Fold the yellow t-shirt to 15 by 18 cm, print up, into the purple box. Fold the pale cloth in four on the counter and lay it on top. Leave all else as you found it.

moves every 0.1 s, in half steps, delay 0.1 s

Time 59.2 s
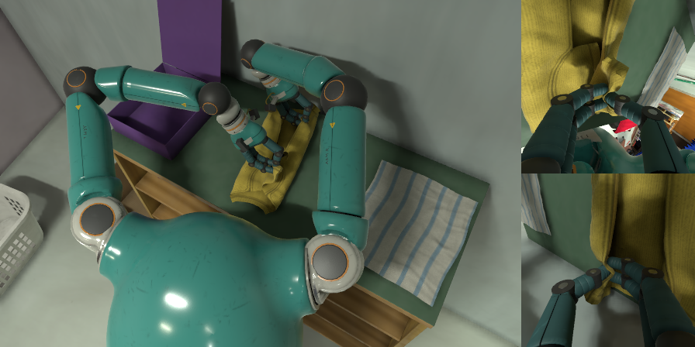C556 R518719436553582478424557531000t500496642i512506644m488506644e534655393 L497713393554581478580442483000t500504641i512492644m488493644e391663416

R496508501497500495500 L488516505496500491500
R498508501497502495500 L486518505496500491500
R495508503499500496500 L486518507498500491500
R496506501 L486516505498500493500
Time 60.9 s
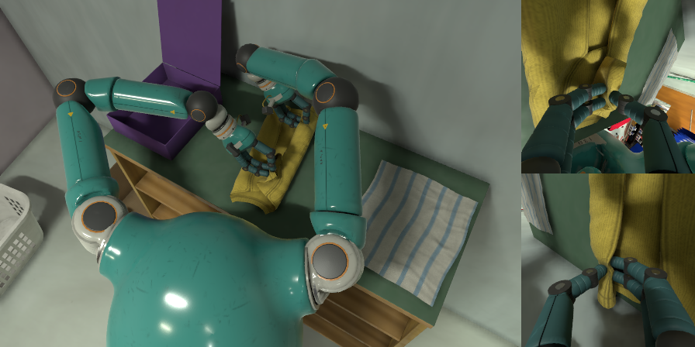C556 R517721436557579477427562529011t500485645i512514646m488514646e531657394 L493718394562574475573434485012t500515645i512486646m488486646e383669415

Li500499500
Rt500501500
hold
hold
hold
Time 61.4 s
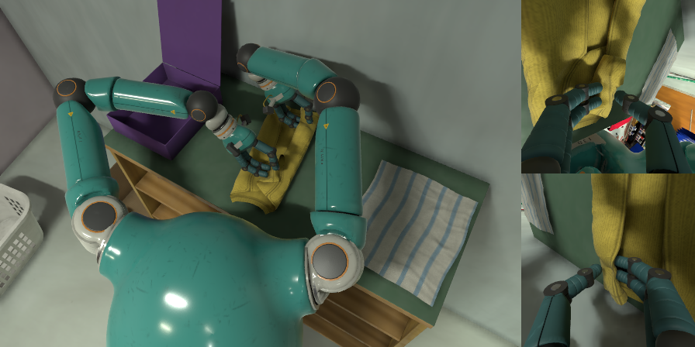C556 R518721436557579477427562529016t500483645i512516646m488516647e531657394 L493718394562574475573434485017t500518646i512484646m488483647e383669415

hold
R496500501e492496498 L495500503
R494500501e486490497 L491500504
R491498502e484490496 L486500507
R491494504e482492498 L482500508
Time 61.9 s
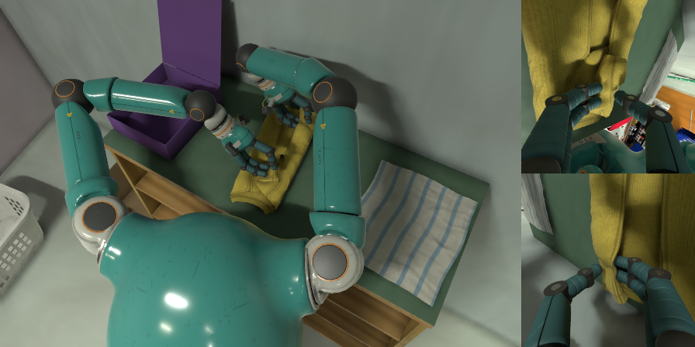C556 R517721436557579477427562529016t500483645i512516646m488516647e529656394 L492718395562574475573434485017t500518646i512484646m488483647e381670414

R488496505 L480502507
R486492505 L478500507i500499500
R485490504 L475498508500500502500
R485488504t500499500i500501500m500501500 L473496510499498506500t500501500m500499500
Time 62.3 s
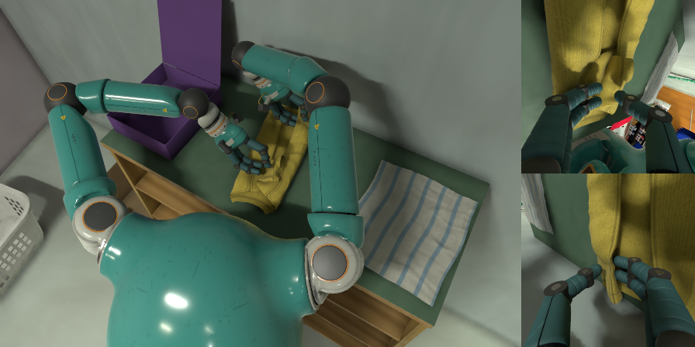C556 R514719437557579477427562529016t500483645i512516646m488516647e525656394 L487718397562575475574434486017t500518646i512483646m488483647e377671412

R484486506 L473492508498494508500i500499500
R484484506t500497500i500503500m500502500 L475486508498492510500t500502500i500498500m500498500
R485480503501496504500t500498500i500502500m500502500 L478484505497492512500
R488478497502494511500t500497500i500503500m500503500 L481482502497490514500t500503500i500497500m500497500
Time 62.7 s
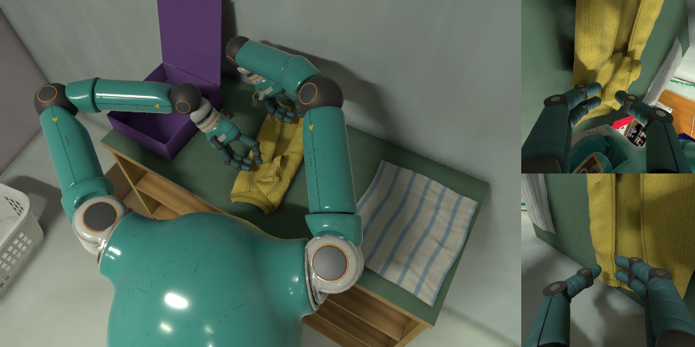C556 R511716438557579477427562529020t500481645i512518646m488518647e523656394 L482716398558578477578438490020t500519646i512482646m488482647e374669411

R493478494500488518500m500503500 L484480498498486518500
R496478491499484522500t500497500i500503500m500503500 L486480497495482519500t500503500i500497500m500497500
R498478491500484525500 L491478496495482519500e514462495
R498480491499486522500t500497500i500503500m500503500 L493478494496484517500t500503500i500497500m500497500
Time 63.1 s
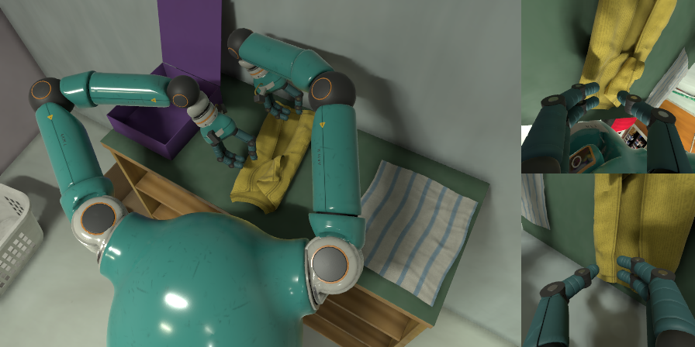C556 R509711437546587483415549520026t500478645i512521646m488521647e531650391 L478711398549585481587450502026t500522646i512479647m488479647e375661409

R498482491500488518500m500502500 L495482495497488514500t500502500m500498500
R498486493499492514500t500499500 L495486497498492510500
R499492496500496508500 L496492499499496506500
hold
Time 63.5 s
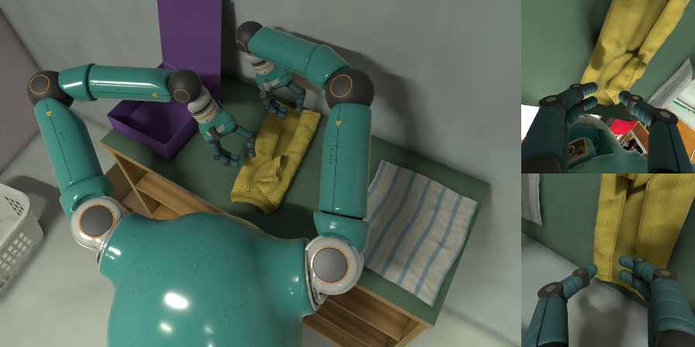C556 R508708436538591485410540515030t500476645i512523647m488523647e536647389 L477708397544588483590457509030t500524646i512477647m488477647e377658408

L500500500
hold
E498500
E481500
E452499
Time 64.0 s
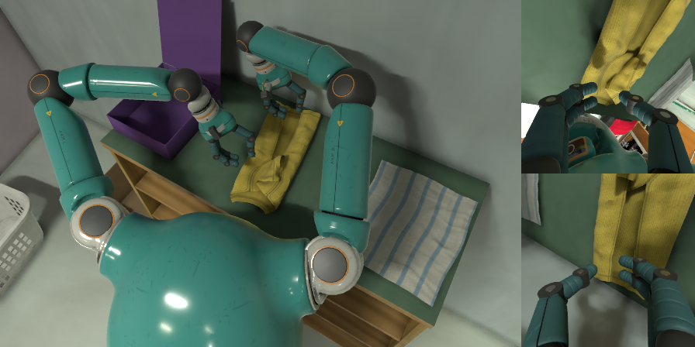C556 R508708436538592486409540514030t500476645i512523647m488523647e537647389 L477708397544588482590457509030t500524646i512477647m488477647e377657408

E422499
E406499
E412499
E438499
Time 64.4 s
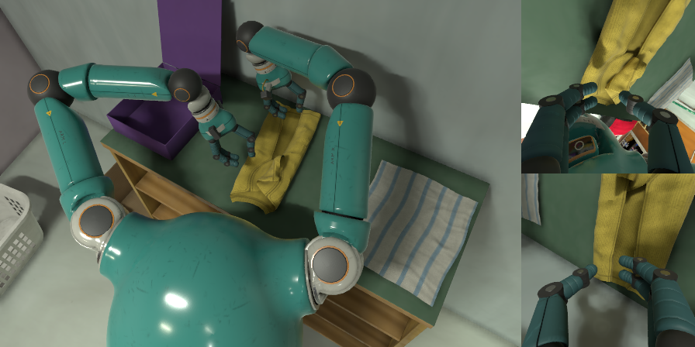C556 R508708436538592485409540514030t500476645i512523647m488523647e537647389 L477708397544588482590457509030t500524646i512477647m488477647e377657408

hold
hold
hold
hold
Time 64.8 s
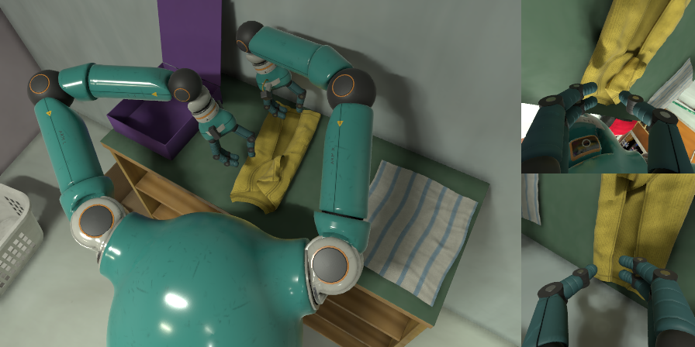C556 R508708436538592485409540514030t500476645i512523647m488523647e537647389 L477708397544588482590457509030t500524646i512477647m488477647e377657408

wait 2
R506496499499496502500e505492495 L506498499499496502500
R512494497499494504500 L510496498499490504500
R517492494500492506500 L514496497498488507500
R518490491500490508500 L516496496498488509500
